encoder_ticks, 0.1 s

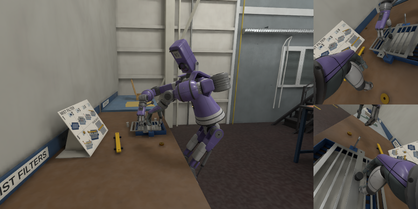R joints 96 25 -88 93 79 -49 -9, 485 60 56, 0 0 -100, 26 97 0, 42, tips 15 18 124, 24 75 126, 6 75 125, -10 40 66. L joints 48 100 -39 125 90 -36 -1, 403 328 137, 0 0 -100, -87 50 0, 46, tips 15 -16 124, 21 -77 125, 4 -77 126, -13 -78 122. Torso joints 447. Base. Camera 483 1318 465, -9 -98 -19, -100 9 0
3143,2337,1048,3109,2948,1493,1944,42,15,18,124,24,75,126,6,75,125,-10,40,66,2598,3190,1608,3469,3074,1640,2037,46,15,-16,124,21,-77,125,4,-77,126,-13,-78,122,447,0,0,2048

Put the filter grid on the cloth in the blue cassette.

3146,2340,1044,3117,2945,1496,1952,42,15,18,124,24,75,126,6,75,125,-10,40,66,2598,3191,1608,3469,3075,1640,2036,46,15,-16,124,21,-78,125,4,-77,126,-13,-78,122,447,0,0,2048
